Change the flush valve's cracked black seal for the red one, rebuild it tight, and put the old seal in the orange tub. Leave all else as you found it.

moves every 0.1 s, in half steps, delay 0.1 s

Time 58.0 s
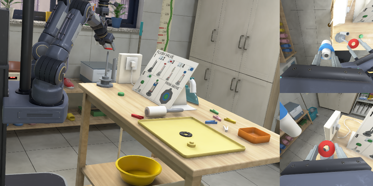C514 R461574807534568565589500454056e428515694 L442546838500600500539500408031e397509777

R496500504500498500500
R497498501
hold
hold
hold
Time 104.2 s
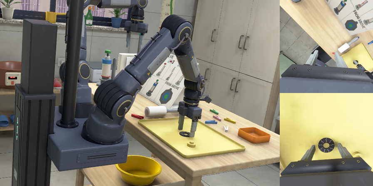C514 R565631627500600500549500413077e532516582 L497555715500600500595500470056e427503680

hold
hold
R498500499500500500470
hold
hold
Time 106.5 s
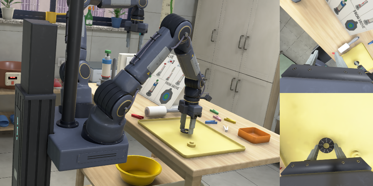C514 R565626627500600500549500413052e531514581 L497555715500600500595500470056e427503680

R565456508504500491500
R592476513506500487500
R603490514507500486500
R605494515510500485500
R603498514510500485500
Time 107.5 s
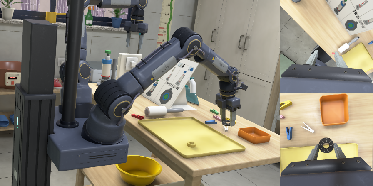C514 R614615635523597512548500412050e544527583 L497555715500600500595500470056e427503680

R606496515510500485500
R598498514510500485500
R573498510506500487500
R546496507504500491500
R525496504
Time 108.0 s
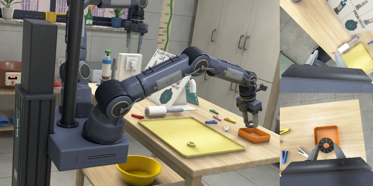C514 R640615639534592519548500412050e555544587 L497555715500600500595500470056e427503680

R513498502
R506498501501500498500
hold
R501498498
hold
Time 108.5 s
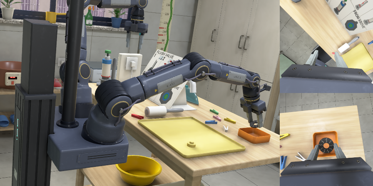C514 R645615639537591520548500412050e556548588 L497555715500600500595500470056e427503680

hold
hold
R494518499
R491536500
R494546499
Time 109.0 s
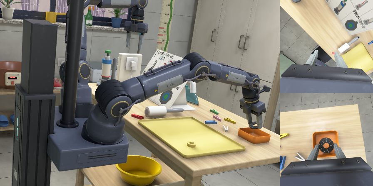C514 R644617640537591520548500412050e556548588 L497555715500600500595500470056e427503680

R496546500
R498538499
R498528499
R499520497
R498516499500500500512
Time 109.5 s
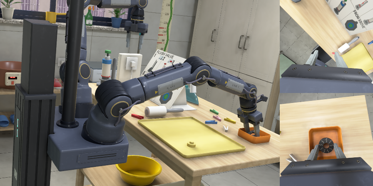C514 R644628640537591520548500412050e557552589 L497555715500600500595500470056e427503680

R498508499
hold
hold
hold
hold
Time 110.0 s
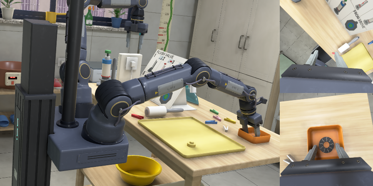C514 R644630640537591520548500412062e558553589 L497555715500600500595500470056e427503680

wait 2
R496478498
R493454496
R490436493
R488430492500500500538
R478424487
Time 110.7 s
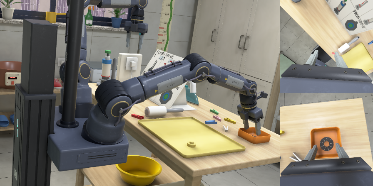C514 R643621639537591520548500412062e556548588 L497555715500600500595500470056e427503680

R467424481
R460422478
R460428478500500500500
R471446483
R481470488
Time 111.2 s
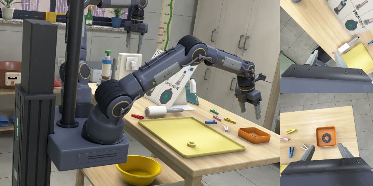C514 R634601635537591520548500412088e548530581 L497555715500600500595500470056e427503680

R489482495
R493488496
R497492496
R497496496
hold
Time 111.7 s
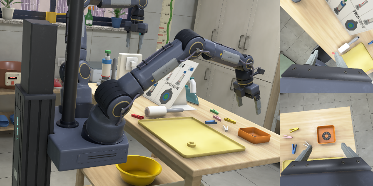C514 R632596633537591520548500412100e545527579 L497555715500600500595500470056e427503680

hold
hold
hold
hold
hold
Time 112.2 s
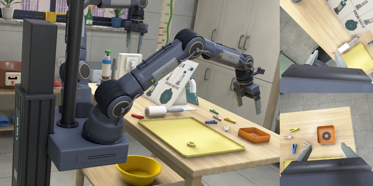C514 R632596633537591520548500412100e545526579 L497555715500600500595500470056e427503680

hold
hold
hold
hold
hold
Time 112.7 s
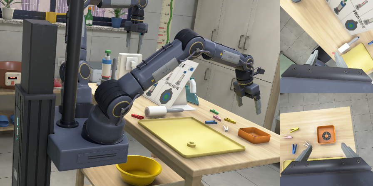C514 R632596633537591520548500412100e545526579 L497555715500600500595500470056e427503680

done
